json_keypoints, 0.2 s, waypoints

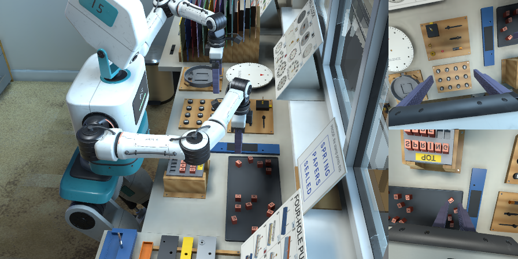R 479 27 851, -1 -1 -100, 5 100 -1, 28. L 380 320 946, 0 0 -100, 0 -100 0, 128. Base. Camera 518 -1254 1958, -12 77 -62, 99 12 -5
{"right": {"points": [480.0, 27.4, 971.1, 477.9, 2.8, 851.2, 480.0, 50.7, 851.0]}, "left": {"points": [379.9, 319.5, 1066.5, 380.1, 245.6, 946.4, 380.0, 393.6, 946.5]}, "base": [0.0, 0.0, 0.000]}

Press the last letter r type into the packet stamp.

{"right": {"points": [521.4, 43.1, 940.6, 530.2, 20.5, 820.7, 513.7, 65.5, 820.5]}, "left": {"points": [379.9, 319.4, 1066.2, 380.0, 245.3, 946.3, 379.9, 393.3, 946.2]}, "base": [-0.6, -0.1, 0.000]}
